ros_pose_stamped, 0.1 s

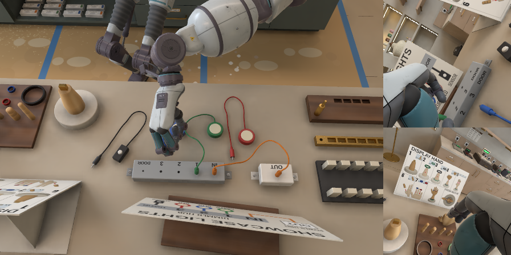R 596 72 322, 0 0 -100, 100 0 0, 119, tips 21 -14 152, 30 130 154, 6 130 155. L 668 568 73, 17 48 -86, -97 -8 -23, 19, tips 25 -30 134, 26 -86 135, 9 -54 93. Camera 975 750 820, -44 -20 -88, -42 91 0
right_pose: {position: {x: 0.5964, y: 0.0721, z: 0.3222}, orientation: {x: -0.707, y: -0.707, z: 0.000, w: 0.000}}
right_gripper: {position: 0.1190}
right_thumb: {thumb_x: 0.0213, thumb_y: -0.0135, thumb_z: 0.1519}
right_index: {index_x: 0.0300, index_y: 0.1296, index_z: 0.1536}
right_middle: {middle_x: 0.0057, middle_y: 0.1302, middle_z: 0.1545}
left_pose: {position: {x: 0.6677, y: 0.5684, z: 0.0735}, orientation: {x: -0.729, y: 0.632, z: 0.097, w: 0.243}}
left_gripper: {position: 0.0193}
left_thumb: {thumb_x: 0.0245, thumb_y: -0.0304, thumb_z: 0.1336}
left_index: {index_x: 0.0258, index_y: -0.0862, index_z: 0.1353}
left_middle: {middle_x: 0.0087, middle_y: -0.0541, middle_z: 0.0928}

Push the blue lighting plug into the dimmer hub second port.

right_pose: {position: {x: 0.5966, y: 0.0720, z: 0.3221}, orientation: {x: -0.707, y: -0.707, z: 0.000, w: 0.000}}
left_pose: {position: {x: 0.6668, y: 0.5559, z: 0.0726}, orientation: {x: -0.813, y: 0.550, z: 0.055, w: 0.184}}
left_gripper: {position: 0.0191}
left_thumb: {thumb_x: 0.0245, thumb_y: -0.0302, thumb_z: 0.1337}
left_middle: {middle_x: 0.0087, middle_y: -0.0541, middle_z: 0.0929}
